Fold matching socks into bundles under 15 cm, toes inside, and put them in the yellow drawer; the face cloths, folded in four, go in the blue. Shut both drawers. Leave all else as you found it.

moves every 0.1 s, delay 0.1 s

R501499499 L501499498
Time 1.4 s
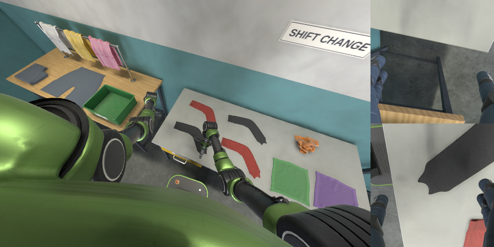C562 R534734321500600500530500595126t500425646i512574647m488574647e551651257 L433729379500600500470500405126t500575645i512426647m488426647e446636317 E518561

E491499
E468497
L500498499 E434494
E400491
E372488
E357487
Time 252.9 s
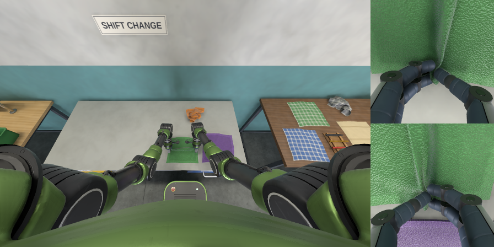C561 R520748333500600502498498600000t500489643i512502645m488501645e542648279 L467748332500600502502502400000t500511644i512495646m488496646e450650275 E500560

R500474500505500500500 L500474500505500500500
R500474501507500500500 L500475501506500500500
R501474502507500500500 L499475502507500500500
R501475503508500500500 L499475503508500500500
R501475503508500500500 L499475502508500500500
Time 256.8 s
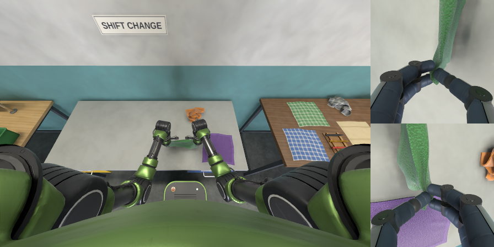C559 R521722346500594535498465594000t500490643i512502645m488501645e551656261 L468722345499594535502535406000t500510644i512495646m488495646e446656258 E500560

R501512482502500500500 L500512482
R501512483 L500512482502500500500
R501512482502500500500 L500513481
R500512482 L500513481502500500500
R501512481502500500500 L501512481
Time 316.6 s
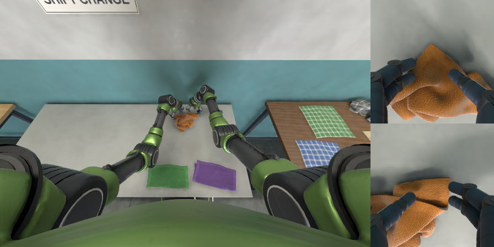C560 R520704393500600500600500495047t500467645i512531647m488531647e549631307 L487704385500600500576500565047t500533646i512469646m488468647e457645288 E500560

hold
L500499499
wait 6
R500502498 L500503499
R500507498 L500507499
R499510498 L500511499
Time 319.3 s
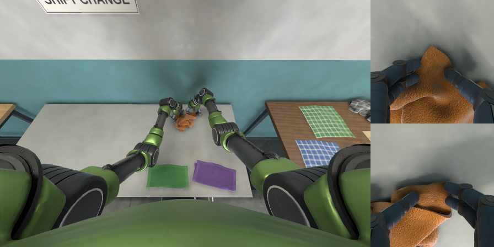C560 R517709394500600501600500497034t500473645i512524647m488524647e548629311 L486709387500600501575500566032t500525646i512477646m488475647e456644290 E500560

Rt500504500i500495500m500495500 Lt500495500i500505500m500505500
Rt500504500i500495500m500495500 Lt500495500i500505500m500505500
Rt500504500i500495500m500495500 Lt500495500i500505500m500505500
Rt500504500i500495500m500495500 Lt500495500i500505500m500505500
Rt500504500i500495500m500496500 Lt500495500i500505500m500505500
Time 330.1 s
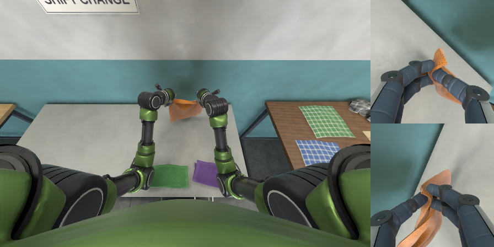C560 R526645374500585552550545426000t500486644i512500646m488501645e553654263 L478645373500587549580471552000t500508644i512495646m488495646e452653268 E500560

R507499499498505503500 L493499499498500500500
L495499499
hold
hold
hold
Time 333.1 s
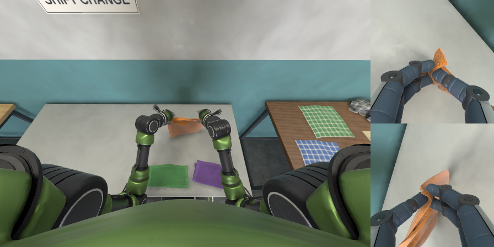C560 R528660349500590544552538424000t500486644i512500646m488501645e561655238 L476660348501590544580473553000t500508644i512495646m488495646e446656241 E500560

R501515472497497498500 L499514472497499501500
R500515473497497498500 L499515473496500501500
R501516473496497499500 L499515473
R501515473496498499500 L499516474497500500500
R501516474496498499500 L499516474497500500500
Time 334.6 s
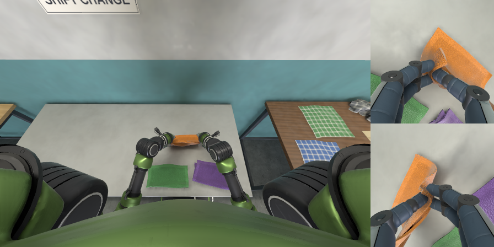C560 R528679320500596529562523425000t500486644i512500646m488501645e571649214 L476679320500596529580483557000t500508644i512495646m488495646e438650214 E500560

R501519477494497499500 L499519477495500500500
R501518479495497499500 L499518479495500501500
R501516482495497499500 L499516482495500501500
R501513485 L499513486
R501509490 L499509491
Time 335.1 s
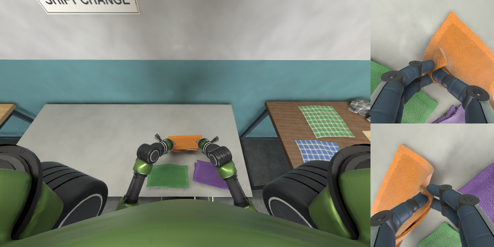C560 R528686313500597523565517426000t500486644i512500646m488501645e575646209 L476686312500597523580486558000t500508644i512495646m488495646e435647209 E500560

L499505494499500500500
hold
hold
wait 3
R501501504499500500500 L499501505499500500500
R501502509498501500500 L499502510498500500500
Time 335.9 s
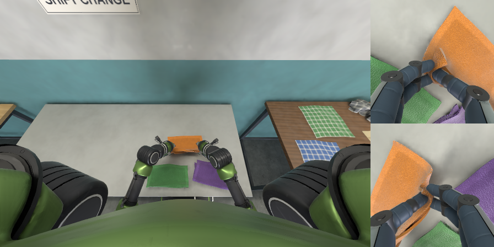C560 R528687311500598522565516426000t500486644i512500646m488501645e576645208 L476688310500598521580487559000t500508644i512495646m488495646e434647207 E500560

R501505515497501500500 L499505516497500501500
R501507519496501500500 L499507520496500501500
R501509522496502500500 L500509523496500501500
R502510522496502500500 L500510523496500500500
R502511521496502500500 L500511523496500500500
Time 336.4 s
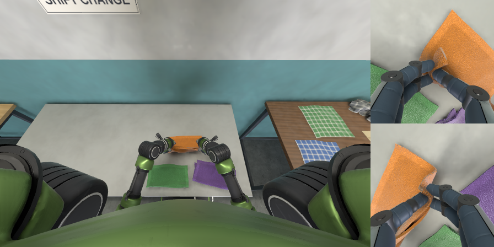C560 R528689316500598518564514425000t500486644i512500646m488501645e571648213 L476689316500598518580489559000t500508644i512495646m488495646e438650214 E500560

R502512521495502500500 L499512522496500500500t500469480
R502513520495502500500 L499513522495500500500
R502514520495502500500 L499514521495500501500
R501516519495502500500 L499516521495500501500
R501517518494502500500 L500517519495500501500
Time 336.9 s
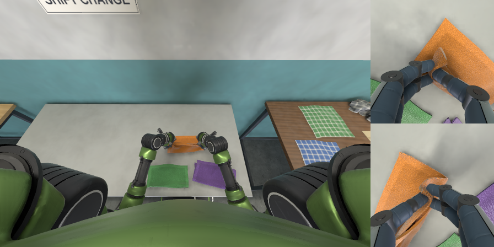C560 R529694324500599511562509422000t500486644i512500646m488501645e565653224 L476695325501599511580493560000t500508644i512495647m488495646e443654226 E500560

R502518516494502500500 L500518518495500500500
R502519514494502500500 L500519516494500500500
R502519512495502500500 L500520513494500500500
R502518510495502500500 L500519511495500500500
R502516508496502500500 L500517508496500501500
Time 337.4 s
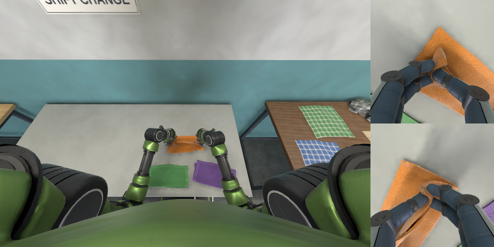C560 R529701330500600504560503420000t500486643i512500646m488501645e562654232 L477702331501600504580497560000t500508644i512495647m488495646e445655235 E500560

R502514505497501500500 L500514506497500501500
R501509503 L499510504
L499505502
R501502500
L499501499500500500500
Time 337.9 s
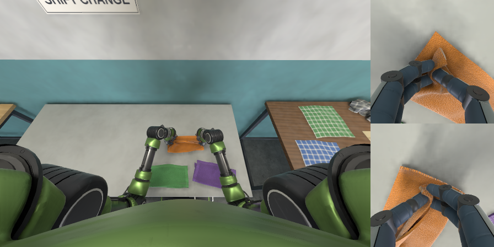C560 R529706332500600501559501419000t500486643i512500646m488501645e561655234 L477706333500600500580500560000t500508644i512495647m488495646e446655238 E500560

L499500499
hold
L499500499
R501500496 L499501498
R501500493 L499501497
R502500491 L499502496
R502500490 L499502495
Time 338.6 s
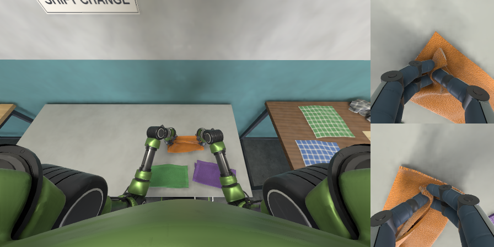C560 R529706332500600501559501419000t500486643i512500646m488501645e561655233 L477706333501600500580499560000t500508644i512495647m488495646e446655237 E500560

hold
hold
hold
hold
R501499499i500476485 Lt500470480i500526485m500524486
R501498499t500520490i500487491m500489492 Lt500480488i500515491m500514492
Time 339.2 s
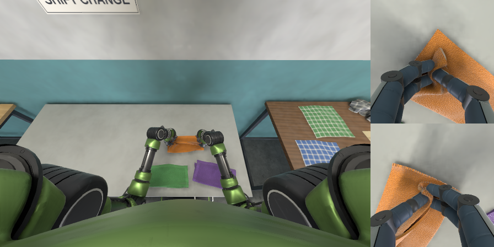C560 R529706330500600501559501419000t500486643i512500646m488501645e562654232 L477707332501600500580499560000t500508644i512495647m488495646e446655237 E500560

R501497499t500501499i500510499m500510500 L499499499t500502498i500494498m500493499
R501497499t500487502i500523501m500525502 Lt500519501i500479500m500479501
Rt500483503i500527501m500527502 Lt500522502i500476501m500476501
Rt500482502i500524500m500522501 L499499499t500522502i500479501m500479501
Rt500492501i500512500m500510500 Lt500509500i500490500m500491500
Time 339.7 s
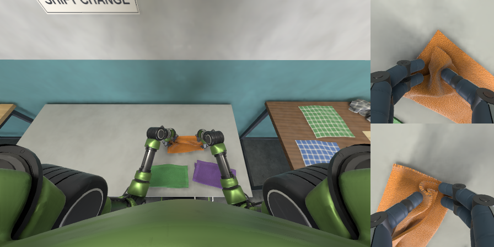C560 R530705330500600501559500419031t500475645i512522647m488523647e562654232 L476707332500600500580500560031t500525645i512477647m488477647e446655237 E500560

Rt500498500i500504500m500502500 Lt500502500i500498500
Rt500502500i500499501 Lt500498500m500501500
R500498499 L500498499
R500494499i500499500 L500495499t500494499i500505499m500506499
R500489499 L500489499t500499500i500501500m500501500
R501482499 L499482499i500499500
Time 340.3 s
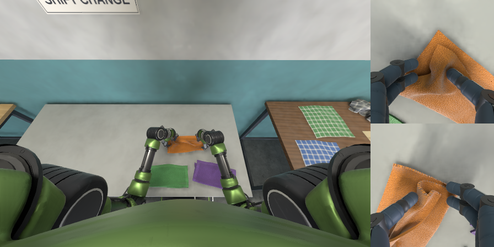C560 R530705329500600501559500419040t500471646i512528647m488528647e562654232 L476706332500600500580500560039t500529645i512472647m488472646e446655237 E500560

R502476499 L498476499m500498500
R503471499 L497470499m500498500
R505467499 L495468499t500501500
R506467498 L494467499
R507468498 L492468499
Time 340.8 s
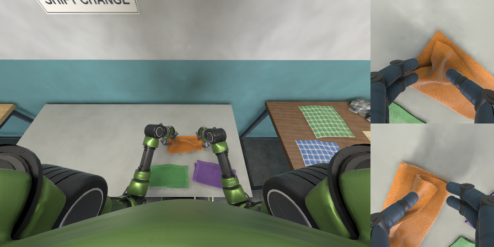C560 R530696330500600501559501419040t500471646i512528647m488528647e561655232 L476698332500600500580500560039t500529645i512472646m488472646e446655237 E500560

R507472498 L492472498
R507476499 L493476498
R505484499 L495484499
hold
hold
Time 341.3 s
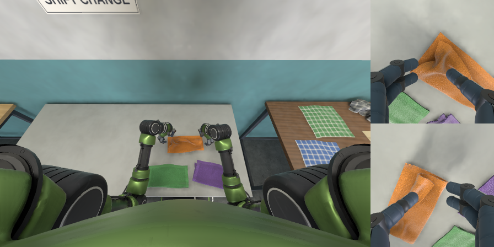C560 R533686329500600501559501419040t500471646i512528647m488528647e561655234 L473688332500600500580500560040t500529645i512472646m488472646e446656239 E500560

hold
hold
R499501496500496500500
R499504493500491500500
R498508489500485500500
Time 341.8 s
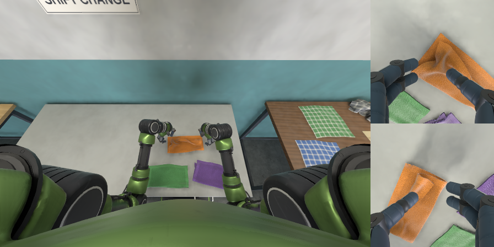C560 R533685329500600501560500420040t500471646i512528647m488528647e560655234 L473687332500600500580500560040t500529645i512472646m488472646e446656239 E500560

R497512487500480500500
R497515487500477500500
R497518489500476500500
R498519492500476500500 L500499499
R498521494500476500500
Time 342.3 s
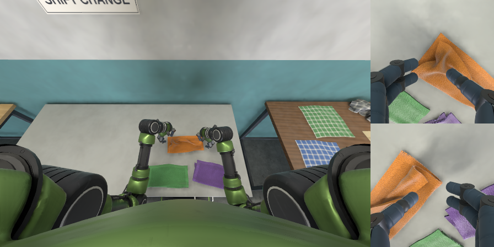C560 R532691325500600501579500439040t500471646i512528647m488528647e561654231 L473687332500600500580500560040t500529645i512472646m488472646e446656239 E500560

R498523496500478500500
R498524498500479500500
R499525501500482500500
R499526503500484500500
R500524504500487500500
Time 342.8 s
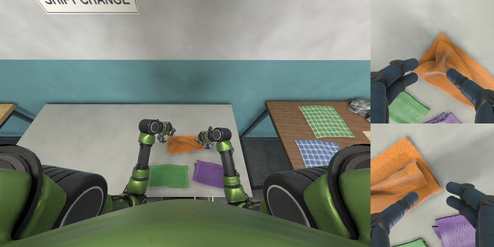C560 R532700324500600501593500463040t500471646i512528647m488528647e560655232 L473687332500600500580500560040t500529645i512472646m488472646e446656239 E500560

R499521505500490500500
R500514507
R500508510500497500500
R500504514
R500502517
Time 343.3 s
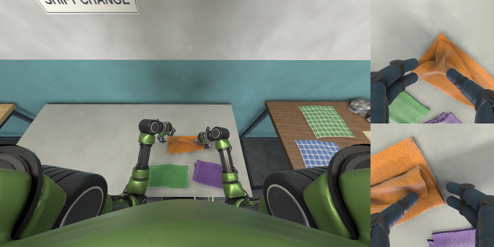C560 R531706327500600500596500474040t500471646i512528647m488528647e559655236 L473687332500600500580500560040t500529645i512472646m488472646e446656239 E500560

R500501520
R500500520
R500499521
R500499520
R500499520
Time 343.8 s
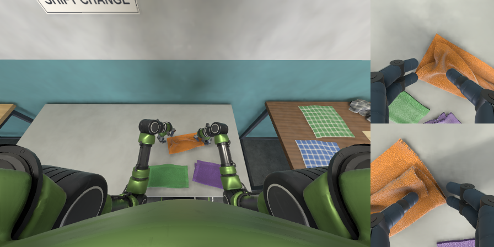C560 R531707335500600500596500474040t500471646i512528647m488528647e558656243 L473687332500600500580500560040t500529645i512472646m488472646e446656239 E500560

R500498520
R500496520
R500492519
R501486517
R502480513
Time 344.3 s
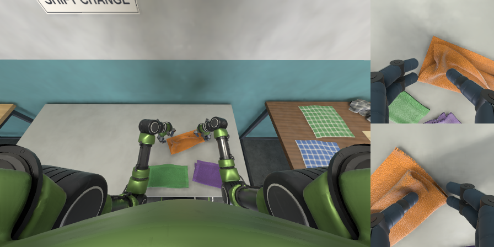C560 R531706342500600500596500474040t500471646i512528647m488528647e557656251 L473687332500600500580500560040t500529645i512472646m488472646e446656239 E500560

R504472508
R506466503
R509462497
R511461492
R511465489
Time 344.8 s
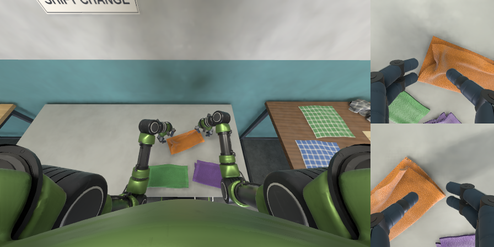C560 R534693345500600501596500474040t500471646i512528647m488528647e557655256 L473687331500600500580500560040t500529645i512472646m488472646e446656239 E500560

R510471488
R506481491
hold
hold
hold
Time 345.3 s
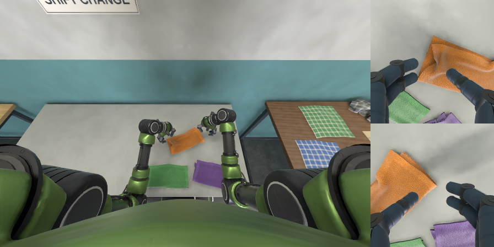C560 R536686342500600500596500474040t500471646i512528647m488528647e557655255 L473687332500600500580500560040t500529645i512472646m488472646e446656239 E500560

hold
R506499497502496499500t500504500i500496500m500496500 L505500500500501500500t500504500i500496500m500496500
R512500495505491498500t500507498i500495499m500495499 L511500501500502500500t500510500i500490500m500490500
R520500493509486496500t500503500i500497500m500497500 L518500502500503500500
R525501492512482495500t500508498i500494499m500494499 L522501502500504500500
R528501490514480494500t500514495i500489497m500488497 L525502502500504500500
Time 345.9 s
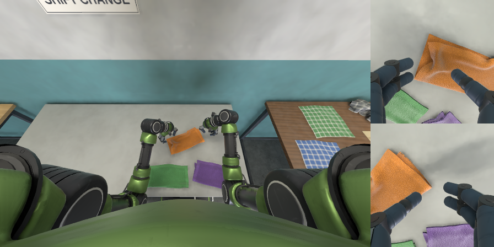C560 R540686341502600506598499483032t500476645i512524646m488524646e558656253 L476687332500600500581500558057t500537646i512464647m488464646e447656240 E500560

R529501490514479494500t500499500i500500501m500501500 L525502503500504500500
R528501490514479493500t500494502i500503501m500504501 L525502503500505500500
R526501490514478493500 L524503503500505500500
R524502490515478493500m500503501 L522504502500505500500
R522502490515478493500 L521504503500505499500
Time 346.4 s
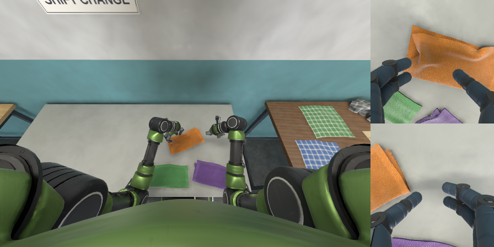C560 R552686338506596528599491512031t500475645i512523646m488524647e557656242 L486688334500600500585500553060t500539645i512462646m488462646e447656245 E500560

R519502490515479493500 L520504502500505499500
R516502490514479493500 L518504502500505499500
R513502490514478493500 L516504501501505500500
R510502490514478493500 L515504501501505500500
R506502490512479491500 L513505501
